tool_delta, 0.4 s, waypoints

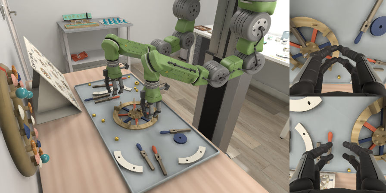R -145 558 924, 0 100 -1, 60 -1 -80, 25, tips 19 -20 147, 18 21 147, -18 21 147, -18 -20 146. L 40 558 727, 1 100 0, 49 -1 -87, 0, tips 18 6 147, 18 -7 147, -18 -7 146, -18 6 146. Base. Camera 630, 1 54 84, 100 -3 0

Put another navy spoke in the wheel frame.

R501501499500500500501t500500500i500500500m500500500r500500500 L583588515501500541528t500516500i500486500m500485500r500516500 B500500500
